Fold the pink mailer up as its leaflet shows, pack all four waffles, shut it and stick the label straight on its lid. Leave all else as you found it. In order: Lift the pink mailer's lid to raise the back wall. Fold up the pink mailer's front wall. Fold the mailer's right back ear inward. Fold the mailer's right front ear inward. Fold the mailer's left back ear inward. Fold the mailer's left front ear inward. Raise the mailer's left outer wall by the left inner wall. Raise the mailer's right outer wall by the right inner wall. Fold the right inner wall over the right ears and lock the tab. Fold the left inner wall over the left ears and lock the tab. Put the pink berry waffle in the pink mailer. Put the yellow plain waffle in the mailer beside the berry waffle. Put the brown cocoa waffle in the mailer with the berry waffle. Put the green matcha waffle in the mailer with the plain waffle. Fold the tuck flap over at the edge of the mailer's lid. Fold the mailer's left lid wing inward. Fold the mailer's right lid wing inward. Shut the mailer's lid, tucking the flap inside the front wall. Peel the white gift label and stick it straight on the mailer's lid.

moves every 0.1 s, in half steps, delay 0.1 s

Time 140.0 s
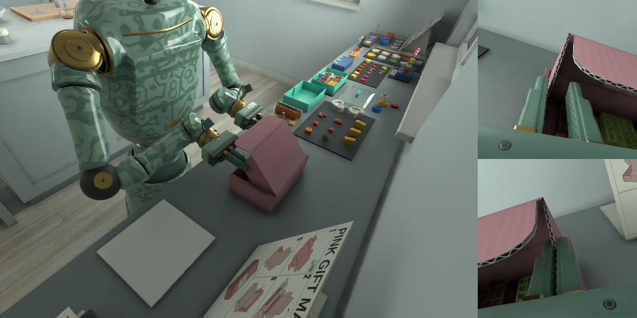C542 R515621378578511438438507422002e424621359 L539619424584513447447494415020e506637519

L566504546528514511500e567450566
L577500527540516521500e574448527
L569494509547518528500e574452490
L561492500550520530500e574452469
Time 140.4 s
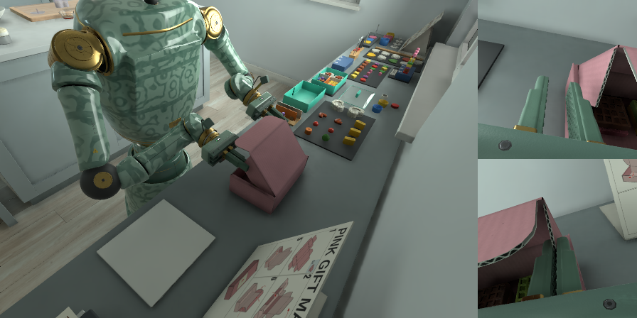C542 R515621378578512438437507422002e424621359 L551619432576534444439507421020e517629530

L546496495550526528500e570450465
Re505494497 L532500488547536522500e563446470
L523502486547542517500e556444472
L517504483544544514500
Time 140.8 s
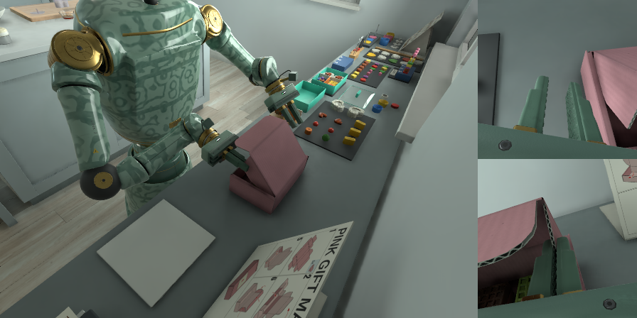C542 R515621378578511438437506422002e424620359 L561618430556565448421521442020e532618524

L513506482542546513500
L510506482540548511500
L510506482540548511500
L510506482540548511500
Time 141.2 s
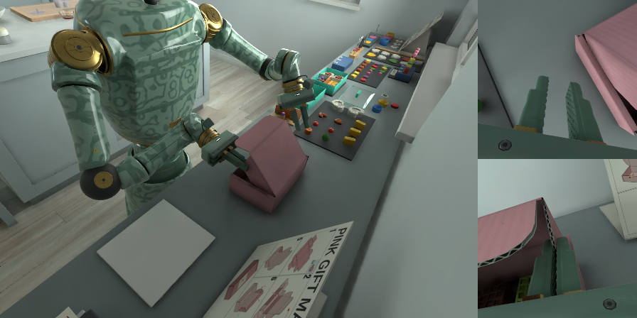C542 R515621378578511438437506422002e424620359 L564620427533584457406526479020e541607516

L510506479539548510500
L508508478539548510500
L505510476539548510500e508464420
L501514472539550510500e499468412
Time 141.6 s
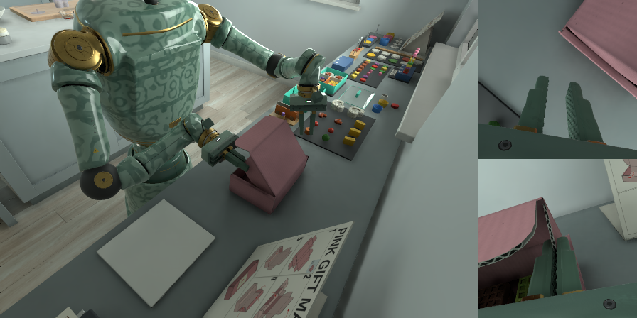C542 R515621378578511438437506422002e424620359 L567621423516595473403521516020e546598503

L492522461535548512500
L479530450529542512500
L479534458519530509500
L489532480509514502500
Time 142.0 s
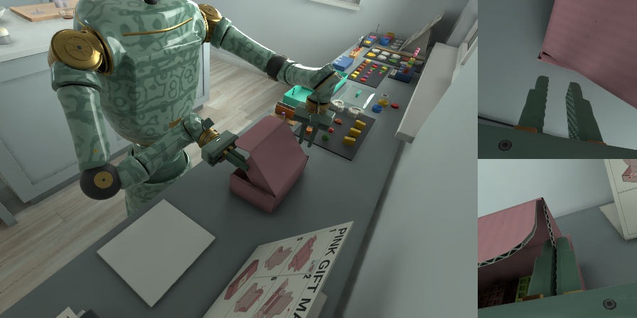C542 R515621378578511438437507422002e424620359 L564627413500600498416501555020e544592483

L497532497
L499530502
L498520499
L500512500
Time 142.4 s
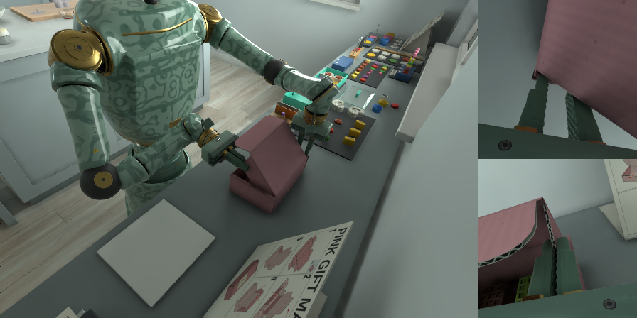C542 R515621378578511438437506422002e424620359 L564632412500600500418500558020e542594479

hold
hold
R501502498500500503540
R501502498500500503540
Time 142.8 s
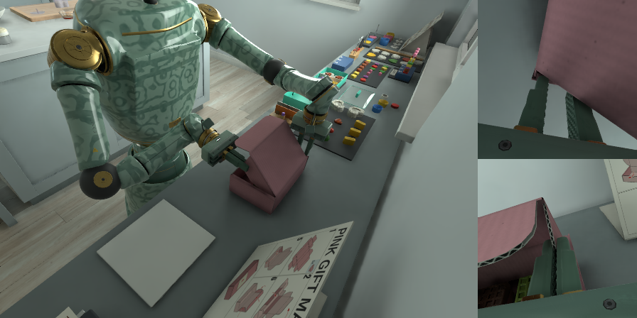C542 R515621378578512438437506422004e424620359 L564632412500600500418500558020e542595479

R501502498502502501540
R501500498500502500523
R500500500500500500500
hold
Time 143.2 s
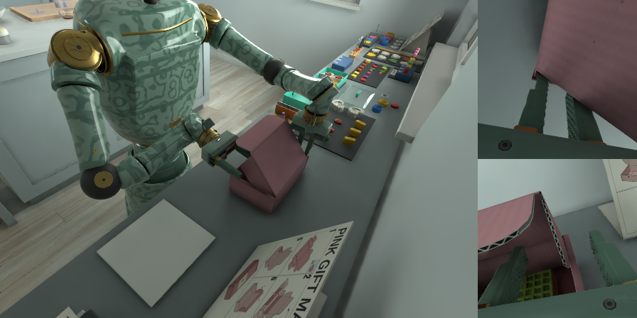C542 R515621378577512438437506423065e424620359 L564632412500600500418500558020e542594479

R483498514
R451492542
R435494526499498502500
R442504466498494506500e440472453
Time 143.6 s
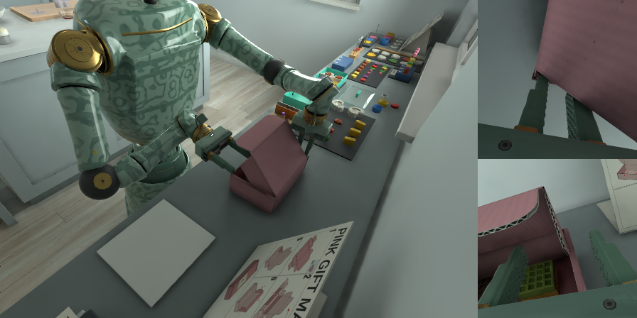C542 R508620383578513438437506422065e422623361 L564632412500600500418500558020e542594479

R460508421498490517500e435430420
R479504408499488531500e442412420
R499498419503488545500e467412434
R516490432507488556500e499416449
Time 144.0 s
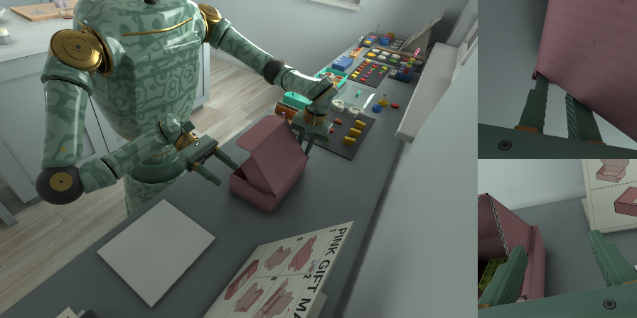C542 R501621368579525444443495418065e409612348 L564632412500600500418500558020e542595479

R524482452509484560500e521420460
R523474467507478559500
R514466481504470556500
R510458495504462554500
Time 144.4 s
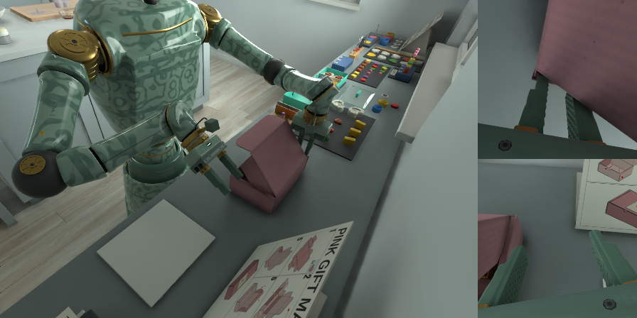C542 R505617359568559456462477411065e411595339 L564632412500600500418500558020e542595479

R505456504505458549500
R505456507506456548500
R503456508505454546500
R504454511503454548500
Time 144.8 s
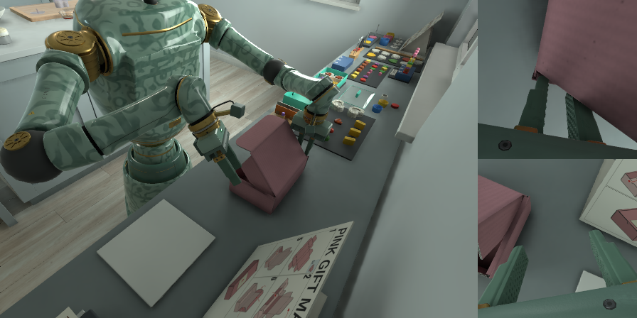C542 R506608359552582476501472404065e416580336 L564632412500600500418500558020e542595479

R505456515502454547500
R509456523503452545500
R517458541503450542500
R529458565503448537500
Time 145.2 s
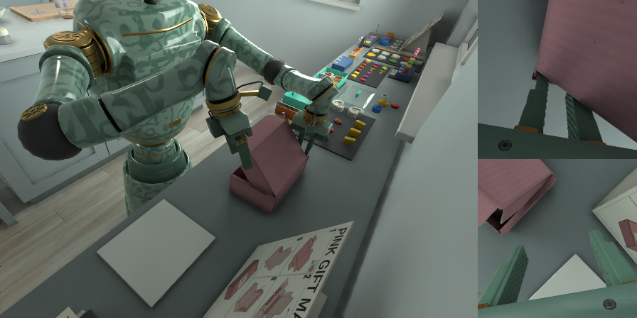C542 R508598362527596492542481412065e428567337 L564632412500600500418500558020e542595479

R538460581502448534500
R542464586502448531500
R546478585502460523500
R553498586501474514500
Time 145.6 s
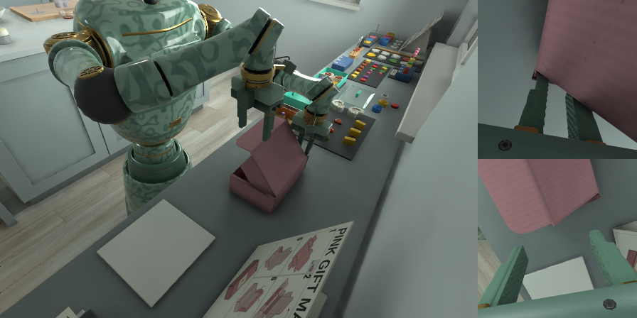C542 R516590379504600499575497434065e448555349 L564632412500600500418500558020e542594479

R552512577500488506500
R544514562500494500500
R530512539
R514506517
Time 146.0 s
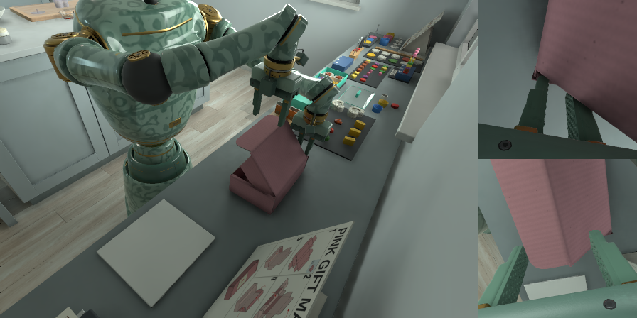C542 R526592394499600500581500442065e462553362 L564632412500600500418500558020e542594479

hold
hold
hold
R501502498
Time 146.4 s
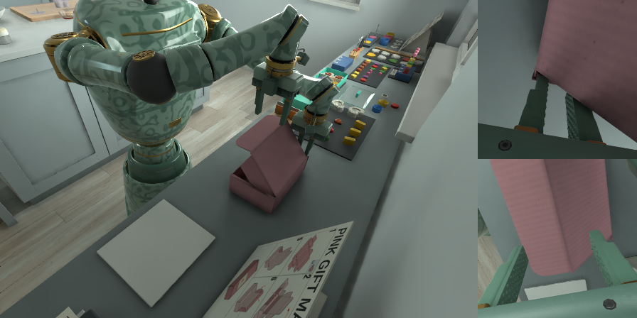C542 R527592395500600500581500442065e464553364 L564632412500600500418500558020e542595479

R501506498
R500524500
R497546500e499540492
R496558502
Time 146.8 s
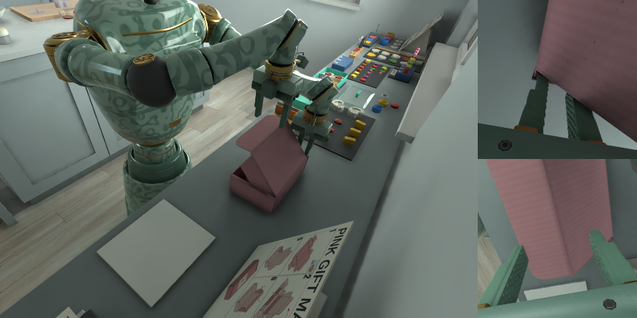C542 R527596395500600500581500441065e464555364 L564632412500600500418500558020e542595479

R497556500
R497550500
R497542500
R500540500
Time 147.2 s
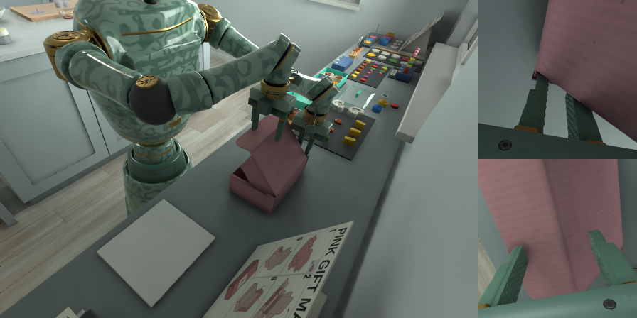C542 R526607396500600500581500442065e463564362 L564632412500600500418500558020e542594479

R504540498
R507542495
R509544492
R512542489498500499500
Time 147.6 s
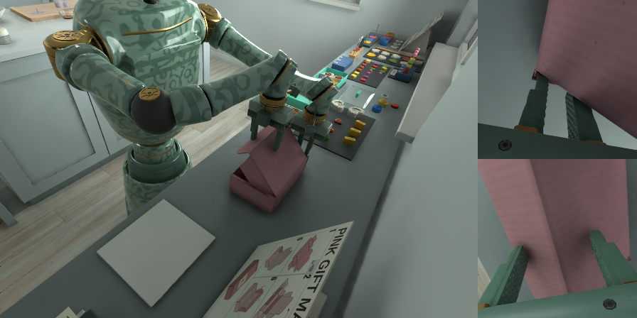C542 R526615395500600500581500442066e463570362 L564632412500600500418500558020e541594479

R515538489
R509524492
hold
R503504497
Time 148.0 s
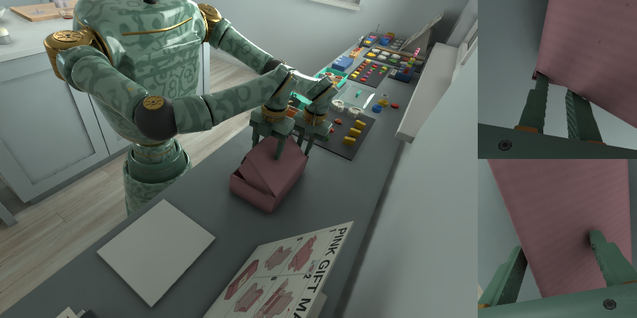C542 R528621394500600500581500442066e464574363 L564632412500600500418500557020e541594479

hold
R503504497497500497500
R500516500495500493500
R496528502492500491500
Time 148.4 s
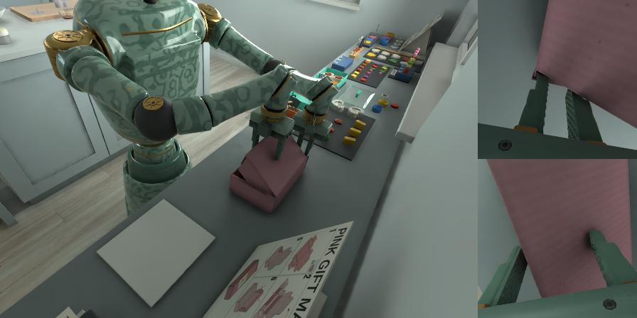C542 R528622394501600499581499442066e463575363 L564632412500600500418501557020e541595479

R493530505491500486497e486532488
R493528505488500484508
R492526503486500483500
R490522505486500480500 L499512502
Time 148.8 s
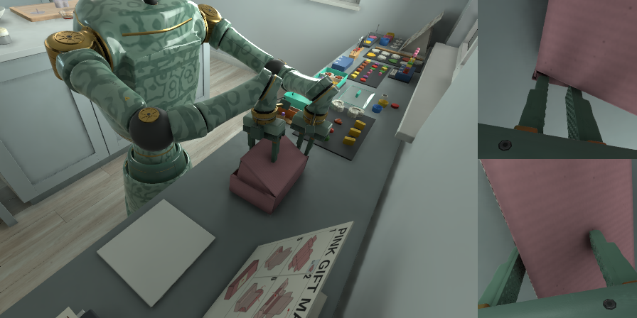C542 R526627395513599490580484443066e461580360 L564632412500600500418500557020e542595479

R489520506487500481500
R488516508489500485500
R491512508498500499500
R493508505509500514500
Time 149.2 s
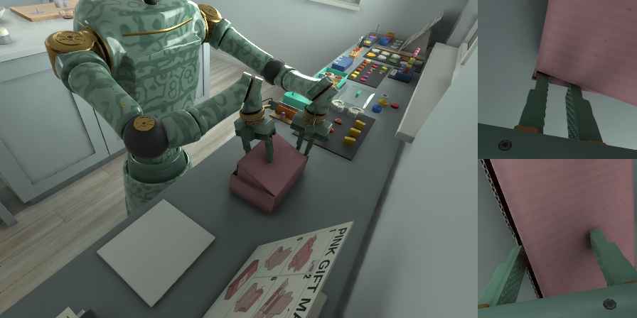C542 R524630397526595482577468445067e458583358 L564632412500600500418501557020e542595479

R495506503514500520500
R492506506516502522500
R484510512517502523500
R474514520519500524500
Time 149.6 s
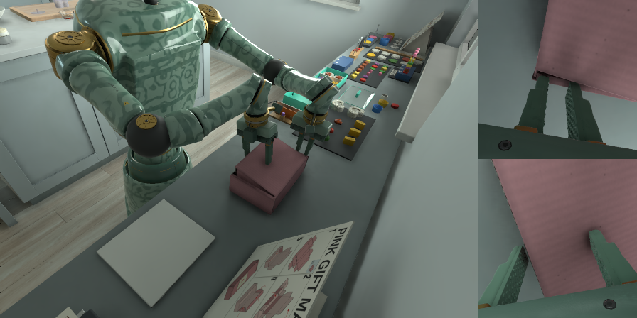C542 R523631398512599491580485442065e459583359 L564632412500600500418501558020e542595479

R466516524514500520500
R465516525509500514500 L499508502
R477514517 L500490500
R491512508 L500470500
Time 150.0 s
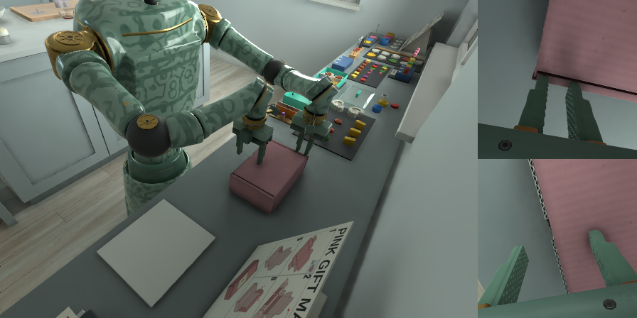C542 R517634402501600499581498442065e459583359 L563632412500600500418500558020e542595479

L499470502
L499486502
hold
hold
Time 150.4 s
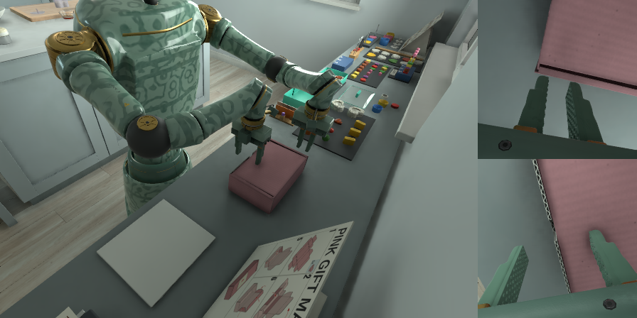C542 R516635402501600499581499442065e459584359 L563628412500600500418500557020e543592479

hold
hold
R495474493501498498461 L492480491500502500480
R490446478498498493500 L481464479
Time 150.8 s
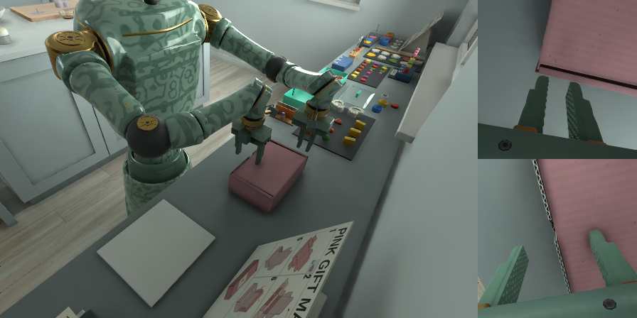C542 R516635402501600499581499442065e459584359 L563628412500600500418500557020e543592479

R477442435490494475500e444482446 L468462467500504500500
R463458396483490462500e400512423 L463474463500504500500
R454472376480490453500e367534419 L475486473
R454480373478490449500
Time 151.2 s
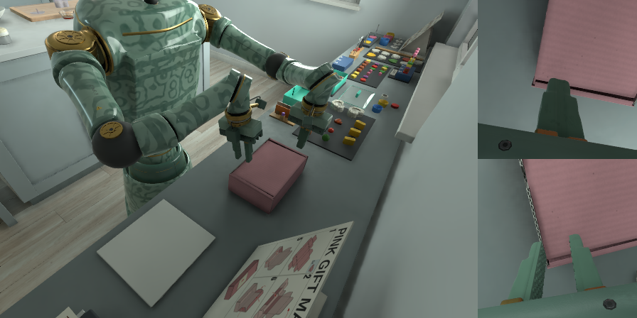C542 R510624386522597492582477447026e447581349 L557621405500600500420500560000e542587474

R451486376476488448500
R443492379476488448500
R432498383475490446500
R425502388475490446500
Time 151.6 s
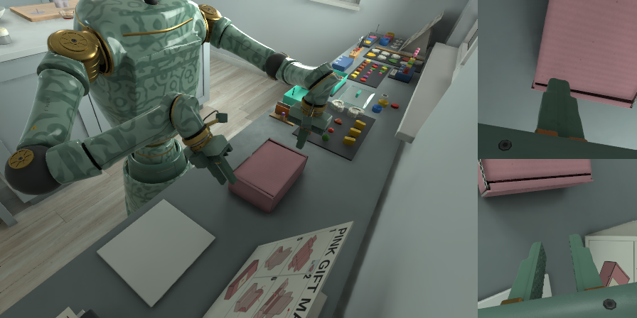C542 R499621361557580481569440460026e411590337 L557621405500600500420500559000e542586473

R428504400475490449500
R434502411477490453500
R442504429482490463500
R453504451487492475500 L500500500
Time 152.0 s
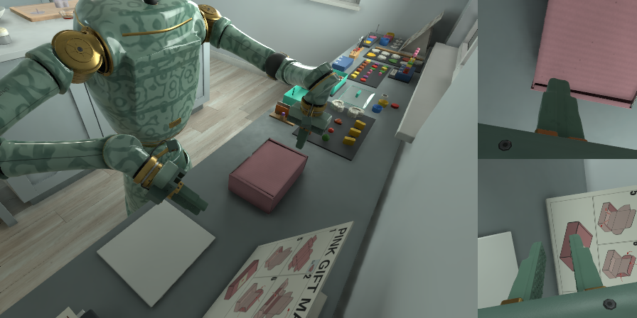C542 R485622341582551475546414476026e373582341 L557621405500600500420500559000e541586473

R462504464490496481500
R468504467492496482500
R468504467492496485500
R466504466492496488500
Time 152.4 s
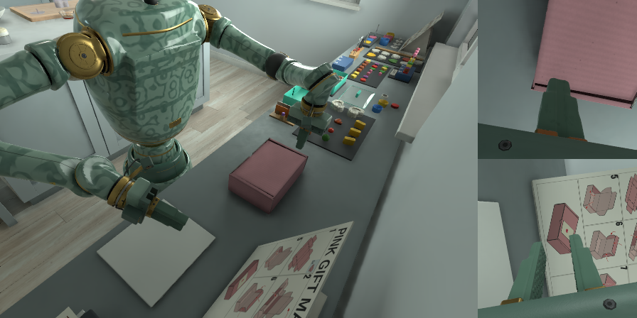C542 R477623333590537476533407483026e363573345 L557621404500600500420500559000e541586473

R456506465492498488500
R446506464493498486500
R441504465493498486500
R435504462493498486500e495460503
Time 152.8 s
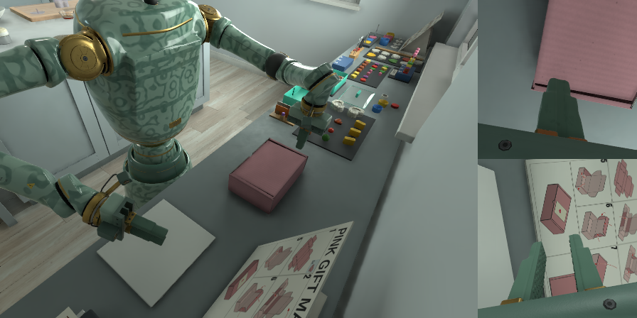C542 R467624325593526476524404489026e360566346 L557621404500600500420500559000e541586473

R414504452493496483500e500466503
R395508444492496482500
R384508439491496479500
R382508437491496479500
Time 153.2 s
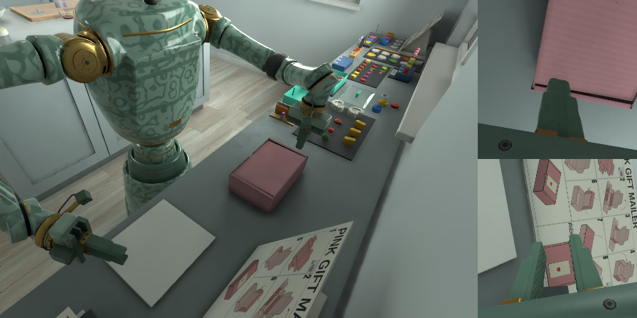C542 R448626314597514478513401495026e359559347 L557621404500600500420500559000e541586473

R386510433492496482500
R390512426495498485500
R402516415496500489500
R418520408
